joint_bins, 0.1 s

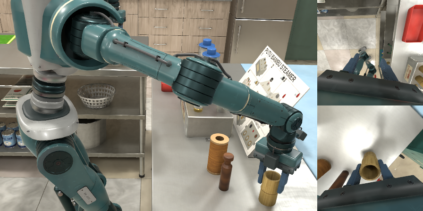R joints 79 68 -108 70 -84 62 -18, 448 -525 65, 0 -1 -100, 33 -94 1, 47. L joints 125 87 -120 135 -86 91 -83, 303 330 256, 0 0 -100, 76 -65 0, 61. Torso joints 448. Base. Camera -168 -1010 676, 41 78 -47, 89 -45 3

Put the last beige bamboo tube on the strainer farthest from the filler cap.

132 130 129 133 126 133 131 77 128 128 128 128 128 128 128 142 128 128 128 128
